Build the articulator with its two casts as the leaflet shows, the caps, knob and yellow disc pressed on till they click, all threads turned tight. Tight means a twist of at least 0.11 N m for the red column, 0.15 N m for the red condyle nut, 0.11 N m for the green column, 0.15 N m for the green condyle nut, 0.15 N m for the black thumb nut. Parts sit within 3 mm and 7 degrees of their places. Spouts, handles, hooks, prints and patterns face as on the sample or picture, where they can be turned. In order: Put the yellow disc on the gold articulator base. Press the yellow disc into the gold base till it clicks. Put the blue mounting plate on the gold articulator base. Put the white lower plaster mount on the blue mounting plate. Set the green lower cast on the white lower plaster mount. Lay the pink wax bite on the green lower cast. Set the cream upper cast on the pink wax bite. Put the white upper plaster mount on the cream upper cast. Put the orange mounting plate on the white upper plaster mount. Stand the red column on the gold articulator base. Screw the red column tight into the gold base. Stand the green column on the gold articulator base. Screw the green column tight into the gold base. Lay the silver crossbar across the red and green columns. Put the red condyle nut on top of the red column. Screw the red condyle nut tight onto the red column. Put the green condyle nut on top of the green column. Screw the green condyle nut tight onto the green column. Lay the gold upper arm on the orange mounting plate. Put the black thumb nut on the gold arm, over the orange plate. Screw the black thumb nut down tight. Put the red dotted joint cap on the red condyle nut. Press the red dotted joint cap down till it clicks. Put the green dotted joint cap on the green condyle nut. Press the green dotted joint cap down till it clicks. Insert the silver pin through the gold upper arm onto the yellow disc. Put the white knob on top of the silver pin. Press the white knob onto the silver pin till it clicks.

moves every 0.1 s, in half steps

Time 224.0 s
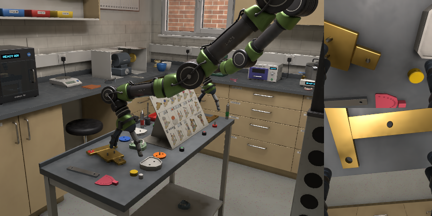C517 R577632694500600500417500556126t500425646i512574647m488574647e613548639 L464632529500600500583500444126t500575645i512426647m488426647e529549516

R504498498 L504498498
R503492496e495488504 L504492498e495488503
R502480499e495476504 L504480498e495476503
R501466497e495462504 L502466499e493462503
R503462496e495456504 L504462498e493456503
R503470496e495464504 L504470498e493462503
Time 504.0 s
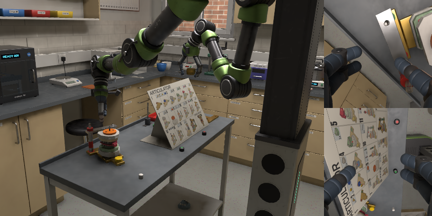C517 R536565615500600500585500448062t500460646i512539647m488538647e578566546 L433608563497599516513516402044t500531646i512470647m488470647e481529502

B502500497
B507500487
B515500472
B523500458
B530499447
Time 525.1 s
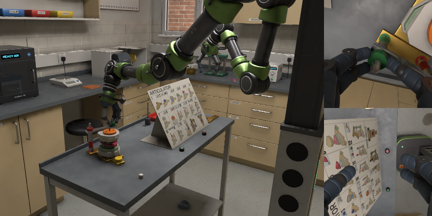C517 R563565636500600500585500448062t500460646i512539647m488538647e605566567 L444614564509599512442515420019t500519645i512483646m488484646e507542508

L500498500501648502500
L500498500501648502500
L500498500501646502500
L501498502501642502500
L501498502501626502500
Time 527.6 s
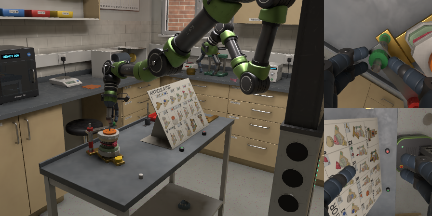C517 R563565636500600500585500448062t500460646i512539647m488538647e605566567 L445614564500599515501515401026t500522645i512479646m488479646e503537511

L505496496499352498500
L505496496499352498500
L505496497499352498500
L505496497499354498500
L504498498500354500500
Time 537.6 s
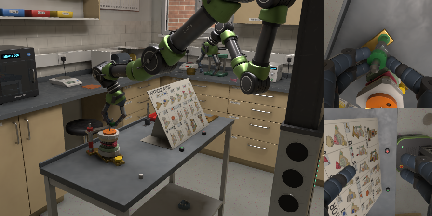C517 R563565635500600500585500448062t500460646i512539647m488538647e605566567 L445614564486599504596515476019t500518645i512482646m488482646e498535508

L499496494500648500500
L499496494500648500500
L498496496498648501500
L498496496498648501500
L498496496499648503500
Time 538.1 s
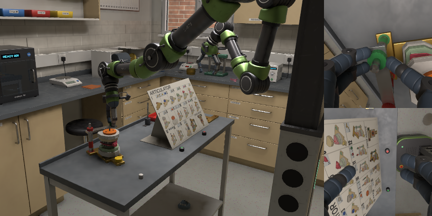C517 R563565635500600500585500448062t500460646i512539647m488538647e605566567 L445614564498599515524515404019t500519645i512482646m488482646e499533512

L497498499499648503500
L497498499499648503500
L496498502499650503500
L496498502500650504500
L499498503502650504500
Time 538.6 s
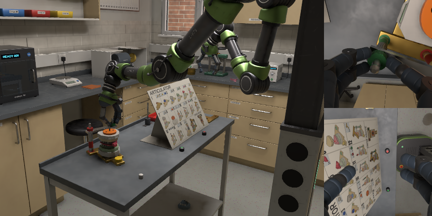C517 R563565635500600500585500448062t500460646i512539647m488538647e605566567 L444614564512599509427515434019t500519645i512483646m488482646e507542508

L499498503502648504500
L500498504502648504500i500501500
L503498505504650503500
L503498505504638503500
L502498504504616503500i500501499
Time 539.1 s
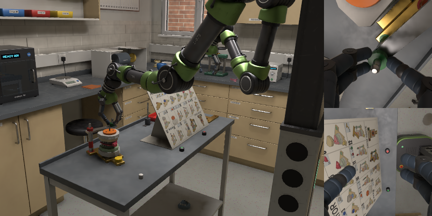C517 R563565635500600500585500448062t500460646i512539647m488538647e605566567 L444614564515599494406516532019t500519645i512483646m488483646e513550500

L504498503504582503500m500502499
L503498501504546503500
L503498501i500501500
hold
hold
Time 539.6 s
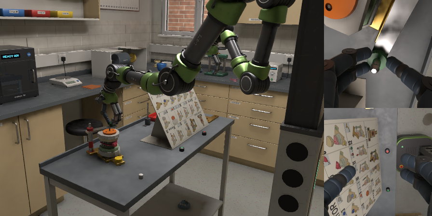C517 R563565636500600500585500448062t500460646i512539647m488538647e605566567 L444614565511599491419514556019t500519645i512483646m488482646e513551498

hold
L504498498502486499500t500497499i500501500m500502500
L504498498502466499500t500501500i500501500m500501500
L503498496500426500500t500502500i500498500m500499500
L502496495500390500500t500502500i500497500m500497500
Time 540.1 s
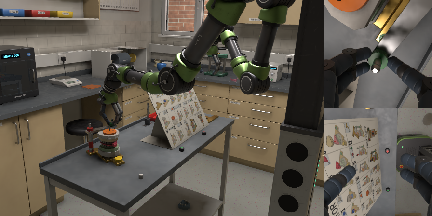C517 R563565635500600500585500448062t500460646i512539647m488538647e605566567 L445614564514599495407515533022t500521646i512482646m488482646e513551499

L500496496500366500500m500498500
L499496494499356503500i500499500
L501498493499352503500
L501496493499352503500
L502496495498352501500
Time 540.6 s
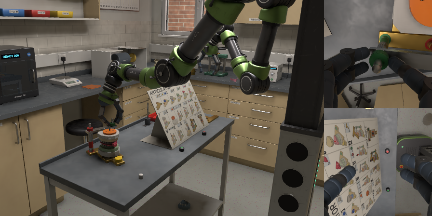C517 R563565636500600500585500448062t500460646i512539647m488538647e605566567 L445614564511599510425515435025t500522646i512480646m488480646e510545505

L502496495498352501500
L503494496498352501500
L505494496498354501500
L505494496498354501500
L505496496499354498500
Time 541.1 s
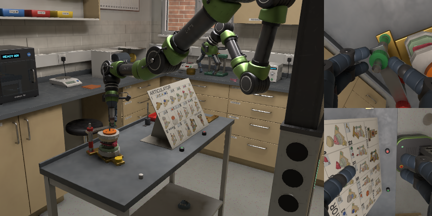C517 R563565636500600500585500448062t500460646i512539647m488538647e605566567 L445614564498599515512515402025t500522646i512480646m488480646e502535512

L505496496499352498500t500498499
L505498496499352498500
L505498497499352498500
L504498498500352500500t500499500
L504498500500352500500t500500501
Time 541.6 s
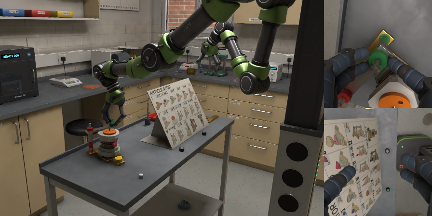C517 R563565636500600500585500448062t500460646i512539647m488538647e605566567 L445614565485599504596515475024t500521645i512480646m488480646e498533510

L504500500502352499500
L502500499502352499500
L502500499502352499500
L500500500502352499500t500501500i500499500m500499500
L500500500502356499500
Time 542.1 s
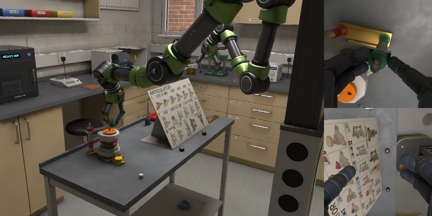C517 R563565635500600500585500448062t500460646i512539647m488538647e605566567 L445614565490599489567515573024t500522646i512480646m488480646e503543502

L500498500502374499500
L502498499502400499500t500501500m500499500
L502498499502438499500i500499501
hold
hold
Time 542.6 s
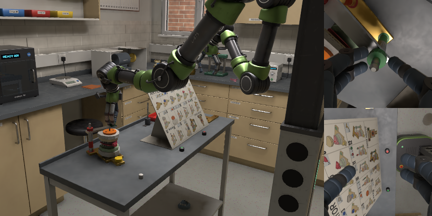C517 R563565636500600500585500448062t500460646i512539647m488538647e605566567 L445614565498599486517514597027t500523646i512479647m488479646e508548498

hold
hold
L503498496500514500500t500495500i500505500m500504500
L503498496500534500500t500494500
L503498496500574500500i500505500m500504500
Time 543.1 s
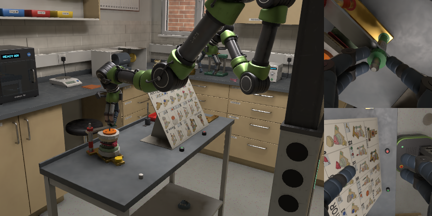C517 R563565635500600500585500448062t500460646i512539647m488538647e605566567 L445614565496599486528515595021t500519646i512481647m488482646e507548498

L505500496500610500500t500498499i500502499m500501500
L505500496500634500500t500495497i500504498m500502499
L505498496502644499500t500494497i500504498m500502499
L504498494502646499500m500503499
L504496494501646497500
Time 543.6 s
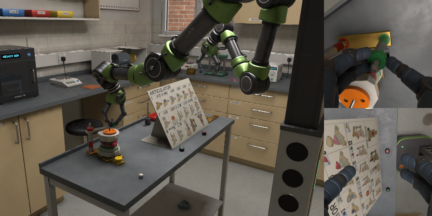C517 R563565636500600500585500448062t500460646i512539647m488538647e605566567 L445615565485599496594515529019t500519645i512483646m488482646e501540504

L503496492499646498500
L501496493499648498500
L501496493499648498500
L499496494499648498500
L499496494498648501500
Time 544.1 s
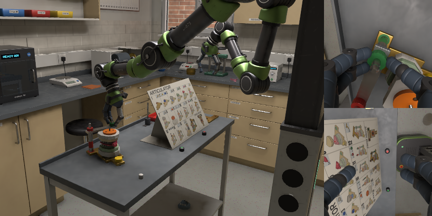C517 R563565636500600500585500448062t500460646i512539647m488538647e605566567 L445615564490599511570515430019t500519645i512483646m488482646e497532512

L497496495498648501500
L498496496499648503500
L496496497499648503500
L497498499499650503500
L496498500499650503500i500502500
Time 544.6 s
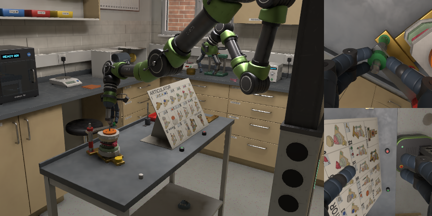C517 R563565635500600500585500448062t500460646i512539647m488538647e605566567 L445615564506599514471515405019t500519645i512484646m488482646e504538511

L496498502499650503500
L496498502501648502500i500501500
L499498503502648504500
L500498504502648504500m500503499
L500498504504650503500
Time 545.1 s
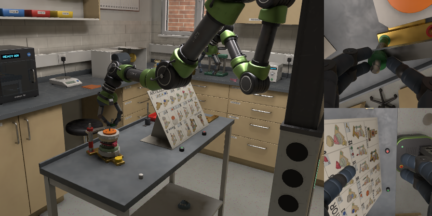C517 R563565635500600500585500448062t500460646i512539647m488538647e605566567 L444614564516599501403516481019t500519645i512484646m488483646e511547503

L503498505504646503500
L503498505504628503500i500503499m500502499
L502498504504602503500
L502498504504564503500i500502499
L503496501
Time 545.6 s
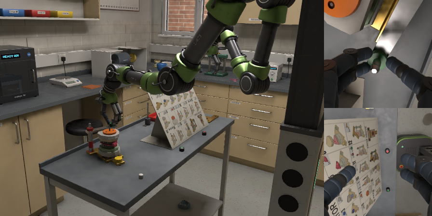C517 R563565635500600500585500448062t500460646i512539647m488538647e605566567 L444615564512599491417515554019t500519645i512484646m488483646e513551498

hold
hold
L503498501
hold
L502498499502492499500t500497499i500501500m500501500
L502498499502478499500t500501500i500501500m500501500
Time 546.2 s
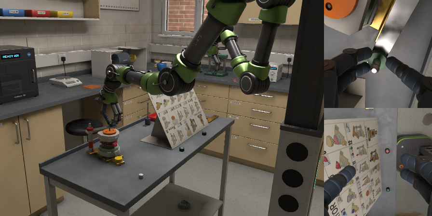C517 R563565635500600500585500448062t500460646i512539647m488538647e605566567 L444614565512599492417514555019t500519645i512484646m488482646e513551498

L503498496500448500500t500502500i500499500m500499500
L503498496500408500500t500502500i500498500m500498500
L502498495500376500500
L500496496501360502500m500499500
L499496494499354503500
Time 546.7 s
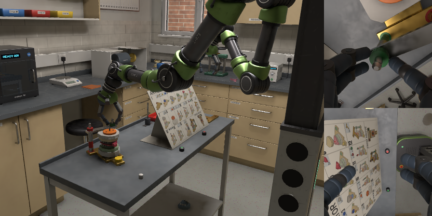C517 R563565636500600500585500448062t500460646i512539647m488538647e605566567 L445614565515599501401515494025t500524646i512482646m488481646e512549501

L502498490498352501500i500498500
L503496492498352501500
L502496495498352501500
L502496495498352501500
L503494496498352501500
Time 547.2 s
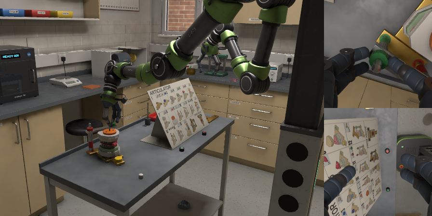C517 R563565635500600500585500448062t500460646i512539647m488538647e605566567 L445614564505599514470515406025t500522645i512480646m488481646e506540509

L505494496498352501500
L505494496497354499500
L506496495499354498500
L505496496499352498500
L505498497500352500500
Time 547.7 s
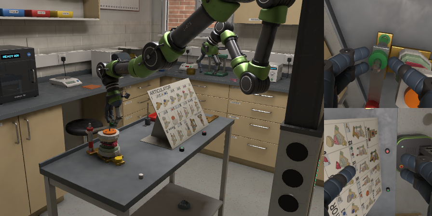C517 R563565636500600500585500448062t500460646i512539647m488538647e605566567 L445614564490599511569515429025t500522645i512480646m488481646e498532512

L504498498500352500500
L504500498500352500500m500499500
L504500498501352497500
L502500499501352497500t500501500i500499500
L502500499502352499500m500499500
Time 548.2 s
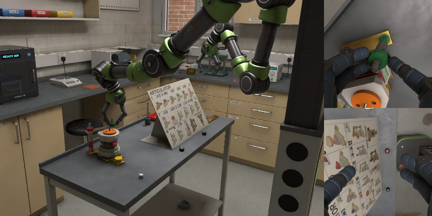C517 R563565636500600500585500448062t500460646i512539647m488538647e605566567 L445614565485599497597515518025t500522645i512480646m488480646e499537506

L503498501502354499500
L502500499502354499500
L500498500502364499500
L500498500502384499500
L500498500503418501500m500499500
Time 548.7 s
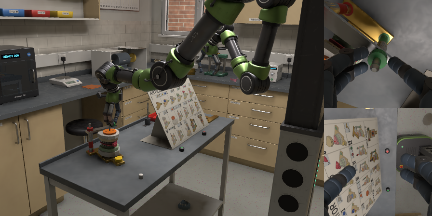C517 R563565635500600500585500448062t500460646i512539647m488538647e605566567 L445614565496599486530515594027t500523645i512479646m488479646e506547499

L502500499503454501500
hold
L503498496500496500500
L501498497
hold
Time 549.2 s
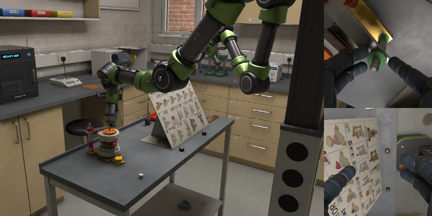C517 R563565636500600500585500448062t500460646i512539647m488538647e605566567 L445614565498599486517514598027t500523645i512479646m488478646e508548498

hold
L503498496500514500500t500496500i500503500m500503500
L503498496500534500500i500504500
L505498496500574500500t500496500m500504500
L505498496500610500500t500497500i500503500m500504500
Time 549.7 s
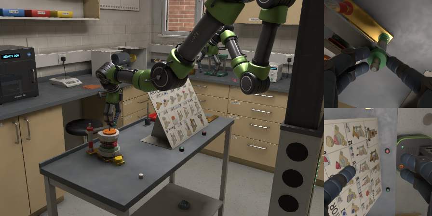C517 R563565635500600500585500448062t500460646i512539647m488538647e605566567 L445614565494599487542515590021t500520645i512481646m488482646e507547499

L505498496500634500500t500498499i500501500m500499500
L505498496500644500500t500495498i500503499m500501499
L504498494501646497500t500494498i500504499m500502499
L504498494501646497500t500494498m500503499
L501496493499646498500
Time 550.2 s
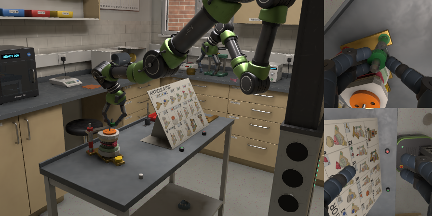C517 R563565636500600500585500448062t500460646i512539647m488538647e605566567 L445615564485599499599515508019t500518645i512483646m488483645e499538506

L501496493499648498500
L501496493499648498500
L499498494500648500500
L499498494500648500500
L498498496498648501500
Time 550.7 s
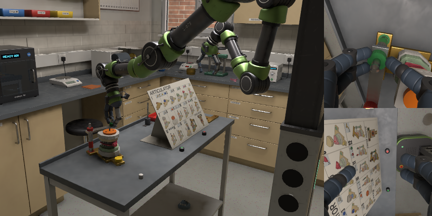C517 R563565635500600500585500448062t500460646i512539647m488538647e605566567 L445615564493599513553515417019t500518645i512483646m488483645e498532512

L498496496498648501500
L496498497499648503500
L497498499499648503500i500503499m500502500
L496498500499650503500
L496498502501650502500
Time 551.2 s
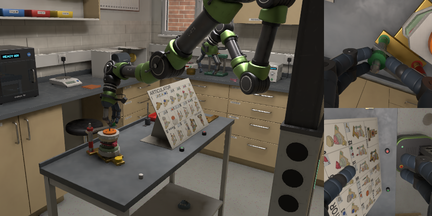C517 R563565635500600500585500448062t500460646i512539647m488538647e605566567 L445614564509599512452515414018t500519645i512484646m488483646e505539510

L496498502502650504500
L497498504502650504500
L500498504502650504500
L501498506504648503500
L503498505504644503500
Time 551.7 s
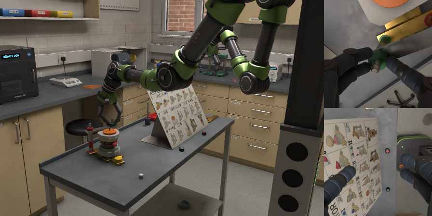C517 R563565635500600500585500448062t500460646i512539647m488538647e605566567 L444614564516599498401516503018t500519645i512485646m488483646e512548502

L503498505504626503500i500501500
L502498504504602503500
L502498504504564503500
Lt500493498
hold
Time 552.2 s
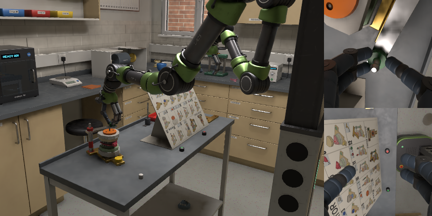C517 R563565635500600500585500448062t500460646i512539647m488538647e605566567 L444614565511599491418515556018t500518645i512484646m488483646e513551498

Li500502499
Lt500495498
hold
L504500498503494501500t500498500i500501500m500501500
L505500497504480505500t500500501i500500501m500501500
L505500496506452508500t500502500i500498500m500498500
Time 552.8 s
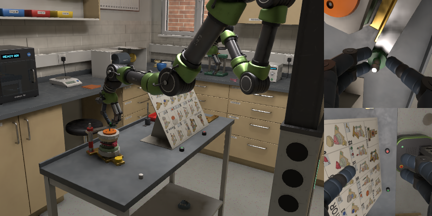C517 R563565635500600500585500448062t500460646i512539647m488538647e605566567 L444614564511599493415513551020t500520646i512483646m488483646e514551498

L505500496506414513500t500502500i500497500m500497500
L503500496505386515500t500501499
L502498495500370515500
L501496497499366512500
L498496496499362507500
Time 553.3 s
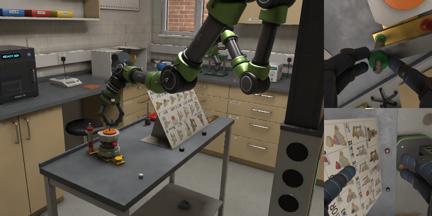C517 R563565636500600500585500448062t500460646i512539647m488538647e605566567 L445615564505600501405505469025t500522645i512480646m488480646e515550502

L499498498498362505500
L500498496499362503500
L502498495498374501500
L502498495498394501500
L502498495498424501500
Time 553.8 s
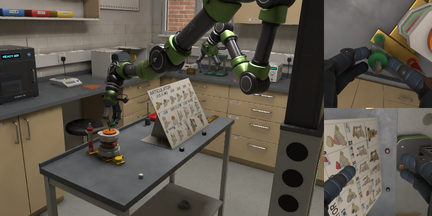C517 R563565636500600500585500448062t500460646i512539647m488538647e605566567 L445615564501600503460503408024t500521645i512480646m488480646e505535515

L502496495498458501500
hold
hold
Li500499500
L503498496t500501500i500498500m500499500
Lt500498501i500504501m500503501
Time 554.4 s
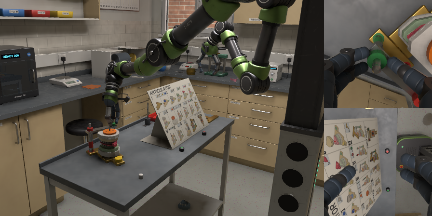C517 R563565636500600500585500448062t500460646i512539647m488538647e605566567 L445615564501600502478502403025t500521645i512480646m488480646e501529518

L503498496502506499500t500495501m500504501
L503498496502512499500t500497500i500505500m500504500
L503498496500524500500t500501500i500506500m500506500
L501500497500534500500t500494498i500506498m500505498
L501498497500552500500t500482493i500513495m500513495
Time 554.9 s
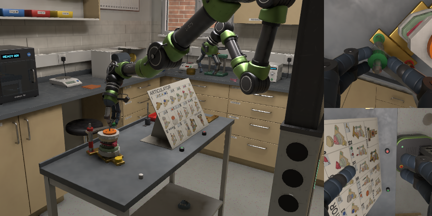C517 R563565636500600500585500448062t500460646i512539647m488538647e605566567 L445615564501600502467503406020t500521646i512484647m488483647e503533516

L500498496500568500500t500472487i500520491m500520491
L501498497500578500500t500471485i500522490m500521491
L501496497501580502500i500522489m500521490
L502496499501570502500m500522490
L502496499501560502500
